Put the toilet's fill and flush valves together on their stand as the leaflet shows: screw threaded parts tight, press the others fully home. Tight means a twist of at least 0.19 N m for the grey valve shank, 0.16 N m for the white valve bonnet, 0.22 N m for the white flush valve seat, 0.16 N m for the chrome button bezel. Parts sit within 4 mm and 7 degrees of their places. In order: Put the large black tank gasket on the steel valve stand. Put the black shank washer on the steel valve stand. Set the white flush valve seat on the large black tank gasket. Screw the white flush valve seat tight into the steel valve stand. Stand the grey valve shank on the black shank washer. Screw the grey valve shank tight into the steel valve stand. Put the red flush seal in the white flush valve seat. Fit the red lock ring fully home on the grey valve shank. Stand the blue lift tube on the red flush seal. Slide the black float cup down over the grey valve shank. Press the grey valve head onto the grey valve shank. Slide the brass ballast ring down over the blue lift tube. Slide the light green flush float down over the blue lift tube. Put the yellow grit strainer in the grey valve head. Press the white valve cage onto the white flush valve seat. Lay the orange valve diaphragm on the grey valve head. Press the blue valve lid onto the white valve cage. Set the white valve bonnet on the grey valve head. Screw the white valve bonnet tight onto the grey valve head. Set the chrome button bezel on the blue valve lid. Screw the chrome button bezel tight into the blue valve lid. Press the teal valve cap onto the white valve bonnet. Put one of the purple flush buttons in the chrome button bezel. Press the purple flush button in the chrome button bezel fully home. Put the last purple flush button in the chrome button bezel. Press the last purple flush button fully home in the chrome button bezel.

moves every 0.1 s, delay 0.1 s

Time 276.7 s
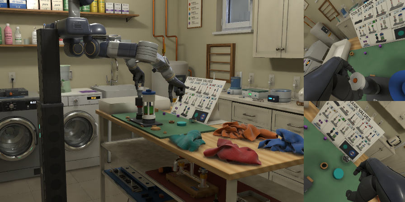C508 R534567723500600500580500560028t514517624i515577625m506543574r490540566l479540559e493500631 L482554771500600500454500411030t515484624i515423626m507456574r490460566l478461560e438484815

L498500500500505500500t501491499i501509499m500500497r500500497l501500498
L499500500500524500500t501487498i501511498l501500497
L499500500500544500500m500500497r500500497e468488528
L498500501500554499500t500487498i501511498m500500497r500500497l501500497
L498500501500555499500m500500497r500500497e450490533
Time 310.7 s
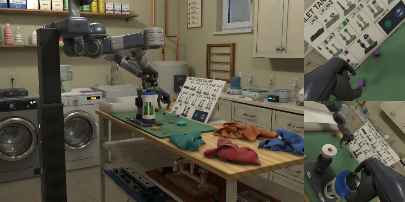C508 R496551743500600499556501583037t515511625i514583625m507543568r490540560l478540554e501484649 L521594818500600500404500471021t515479624i515428625m506457574r490460566l478461560e430501824

R500498500501465500500m500501504r500500502l501500502
R501499500501466500500r500500502
R500499500501466500500m500500502r500500502e501519495
R499499500501465500500r500500502l500500502
R499499500500463500500r500500502e507531509
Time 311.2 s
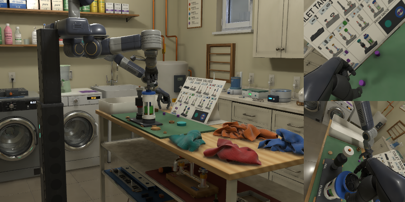C508 R496551744500600500493500600037t515511625i515583625m507544574r490541563l479540557e498487641 L521594818500600500404500471021t515479624i515428625m506457574r490460566l478461560e430501824

R499500500500457500500r500500502l500500502
R499500500500451500500r500500502e512522534
R498500500500448500500
R498499500500446500500e512506551
R498500500500446500500
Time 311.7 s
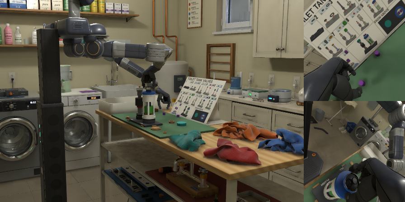C508 R496551744500600501420499560037t515511625i515583625m507543574r490540566l478540559e503500653 L521594818500600500404500471021t515479624i515428625m506457574r490460566l478461560e430501824

R499500500500446499500e506494557
R499499499499446499500
R499498499499451499500e499486551
R499499500499470499500
hold
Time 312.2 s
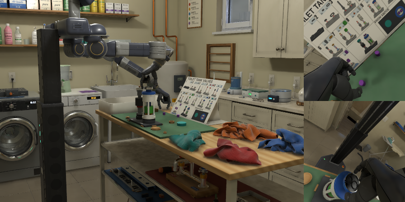C508 R495551744499600500404499471037t515511625i515583625m507543574r490540566l478540559e506497680 L521594818500600500404500471021t515479624i515428625m506457574r490460566l478461560e430501824

hold
hold
hold
hold
R499500499
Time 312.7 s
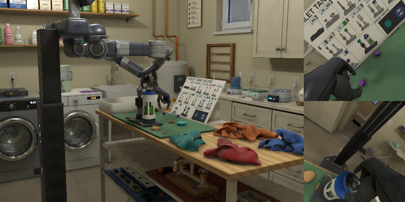C508 R496551744500600500405499468037t515511625i515583625m507543574r490540566l478540559e505496683 L521594818500600500404500471021t515479624i515428625m506457574r490460566l478461560e430501824

R500500499
hold
R499500499
hold
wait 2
Re499510501
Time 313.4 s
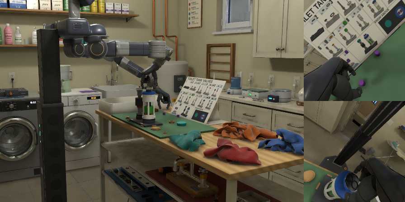C508 R496551744500600500405500468037t515511625i515583625m507543574r490540566l478540559e505496683 L521594818500600500404500471021t515479624i515428625m506457574r490460566l478461560e430501824

Re499516503
Rt500504500i500495500e499513503
hold
Rt500504500i500495500
Rt500504500i501500500
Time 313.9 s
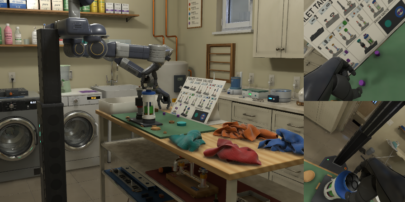C508 R496551744500600500405499468033t515513625i515580625m507543574r490540566l478540559e505501683 L521594818500600500404500471021t515479624i515428625m506457574r490460566l478461560e430501824

R499499499500501499500i500501500
Rt500499500i500499500
R499499499500509500500t500504499i500494499m500500499r500500499
R499500499501530500500t501508499i501489499m500500497r500500497l500500498
R499500499501547500500t501511499i501488499l501500497
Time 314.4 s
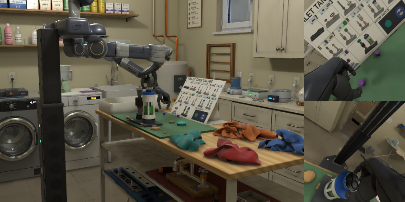C508 R496551744500600499404500473031t515515625i515579625m507543574r490540566l478540559e505501681 L521594818500600499404500471021t515479624i515428625m506457574r490460566l478461560e430501824

R499500498500553500500t501510499m500500497r500500497e498510452
R500500498500554500500t501512499i501488499m500500497r500500497l501501498
R500500499501554500500m500500497l501500498e491505450
R499500499501554500500m500500497r500500497l500500498
R499500499501553500500t502511498m500500497l500500498e488493458
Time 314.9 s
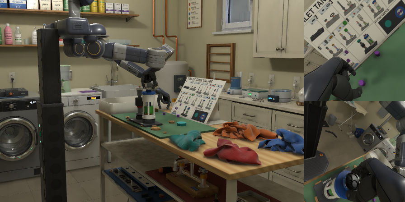C508 R496551744501600499422501562029t514517625i516578625m507544569r490540561l479540556e503506656 L521594818500600500404500471021t515479624i515428625m506457574r490460566l478461560e430501824

R499500499501551500500m500500497r500501497l500500498
R499500499501546500500
R498500499501542500500i500488498m500500497r500501498l500501498
R498500500500540500500e499484496 Le502502499
R498500500500539500500m500501498r499501498
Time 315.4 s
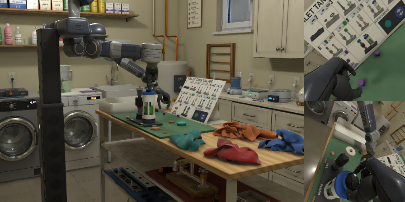C508 R496551744500600500500500600029t514517624i515578626m507544565r490541558l479540553e498499640 L521594818500600500404500471021t515479624i515428625m506457574r490460566l478461560e430501824

R498500500500539500500
R498500500500541500500t502512499m500501499r499501499l500501499
R499500500500544500500
R499500500500548500500e514503549
R499500501499552500500
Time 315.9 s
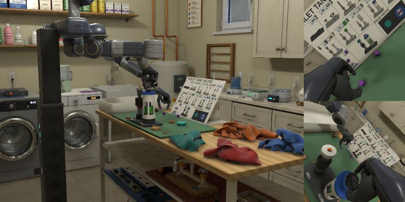C508 R496551743500600500569500573030t515516624i515577625m507545563r490542556l478542551e502497648 L521594818500600500404500471021t515479624i515428625m506457574r490460566l478461560e430501824

R499500501499554500500e509504567
R498500500499554500500e504490565
R498499500499544499500e500479551 Le499502500
R499499500499523499500
R499499500499507500500
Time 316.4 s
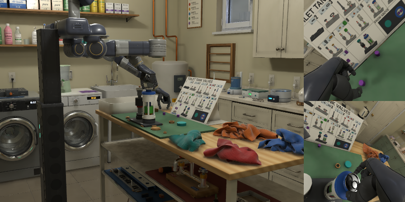C508 R496551744500600501599500489030t514516625i514577625m507545563r490542556l478542551e506494678 L521594818500600500404500471021t515479624i515428625m506457574r490460566l478461560e430501824

hold
Rt505513498r500501500
Rt503507499i501494499e500495501
R499500500499499500500t500501500i500499500r500499500e500490500
R499500500500488500500t499499500i500501500r500499500e500483490
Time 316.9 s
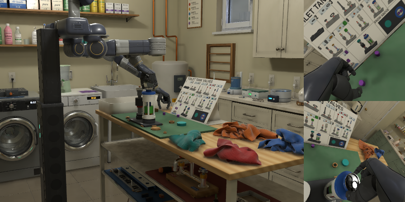C508 R496551744500600500599500483030t514516624i514577625m507545563r490543556l478542551e506492680 L521594818500600500404500471021t515479624i515428625m506457574r490460566l478461560e430501824

R499499500500468500500t499498500i500503500e500482470
R499499499500453500500t499497500i500504500
R499500497500447500500t499497500
R499500497500447500500t500497500
R499500498500451500500t501498500m500499504r500500503l500500502e487498447
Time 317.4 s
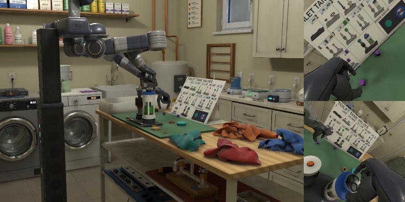C508 R496551744500600500590500543036t513512625i514581625m507545563r490542556l478542551e505486662 L521594818500600499404500471021t515479624i515428625m506457574r490460566l478461560e430501824

R498500499500454501500t501500500m500498507r500499504l501498505
R499499500500459501500m500498508r500497505l500499503
R500499500501464501500t501501500i501501500m500500506r500499506l501498505
R500499500501466500500m500501504l500500503
R499499500501466500500t501500500m500501503r500501503l500500502
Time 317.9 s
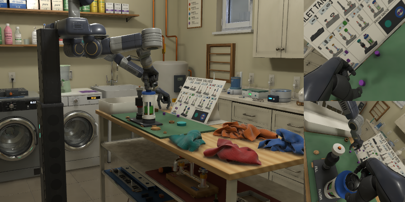C508 R496551743500600498531501595036t514511625i514582625m507543571r490539562l478540555e499485642 L521594818500600500404500471021t515479624i515428625m506457574r490460566l478461560e430501824

R499499500501466501500r500500502l500500502e502517501
R499499500501465501500r500500502
R499499500501460500500
R498500500500453500500l501499501e510528526
R499500500500449500500
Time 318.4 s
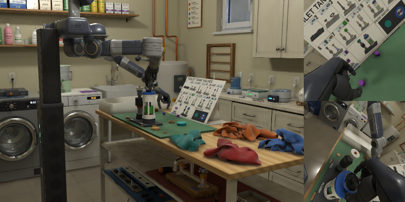C508 R496551743500600500465500594037t515511625i515583625m507544574r490540566l478540559e500496643 L521594818500600500404500471021t515479624i515428625m506457574r490460566l478461560e430501824

R499500500500447499500e513507548
R498500500500446499500
R498499500499446499500e508497557
R499499500499446499500e504493558
R499500500499446499500e500487556
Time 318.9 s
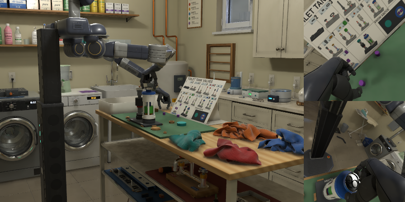C508 R496551744500600501403500523037t515511625i515583625m507544574r490540566l479539560e506501667 L521594818500600500404500471021t515479624i515428625m506457574r490460566l478461560e430501824

R499500499499460499500
R500499499499482499500e498493518
R500499498
hold
hold
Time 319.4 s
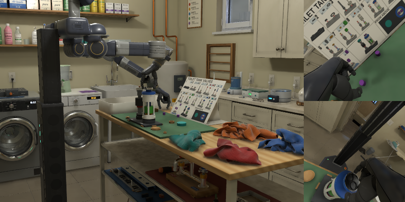C508 R496551744500600500405500468037t515511625i515583625m507544574r490540566l479539560e505497682 L521594818500600499404500471021t515479624i515428625m506457574r490460566l478461560e430501824

hold
hold
Re499508501
Re499514502
Rt500502500i500497500e499515504
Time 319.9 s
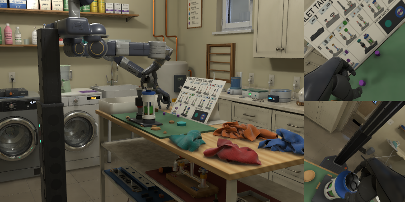C508 R496551744500600500405500468037t515511625i515583625m507544574r490540566l479539560e505498682 L521594818500600499404500471021t515479624i515428625m506457574r490460566l478461560e430501824

Rt500504500i500495500
Rt500504500i500495500
Rt500504500i500495500
Rt500504500i500501500
R499500499500501500500t500504500i500501500
